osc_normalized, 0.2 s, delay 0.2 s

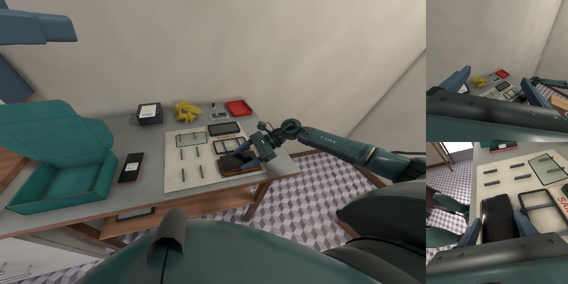R 429 -206 46, 3 81 -59, 100 -1 5, 71. L 354 135 482, 78 -61 -14, -63 -75 -20, 110. Base. Head -13 45. Camera 109 -19 489, 69 -16 -70, -23 -97 0

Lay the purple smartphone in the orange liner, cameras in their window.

[0.002, 0.000, -0.014, 0.000, 0.000, 0.000, -0.21, 0.000, 0.000, 0.000, 0.000, 0.000, 0.000, -1.00, 0.000, 0.000, 0.000, 0.000, 0.000]
